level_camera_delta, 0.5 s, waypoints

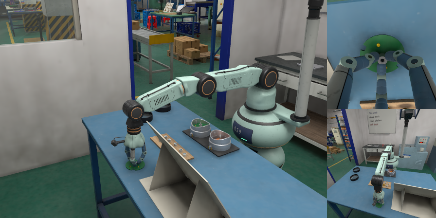R -130 731 1107, -1 100 -1, 12 2 99, 12, tips 0 -13 147, 14 8 147, -12 7 146. Base. Camera 749, 0 39 92, 100 0 0

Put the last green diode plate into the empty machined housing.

R508458502500500500488t500512495i485490492m513493493 B500500500
